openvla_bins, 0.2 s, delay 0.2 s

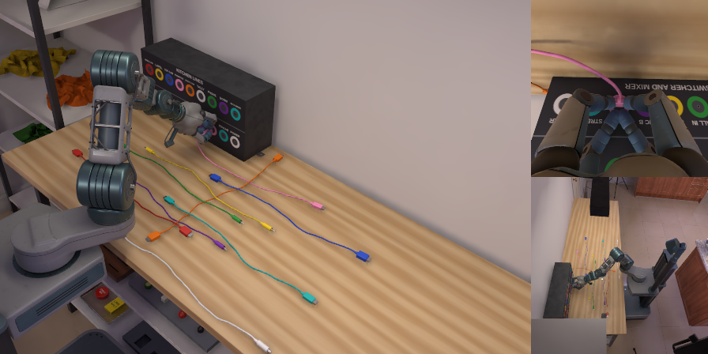R -193 -161 1731, 45 19 87, -22 -92 32, 9, tips 0 -20 155, 20 0 156, 0 8 150, -9 0 151. Base. Camera 1026, 5 -79 -62

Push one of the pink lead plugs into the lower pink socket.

127 128 127 144 137 117 0 128 128 128 128 128 128 128 128 128 128 128 128 128 128 128
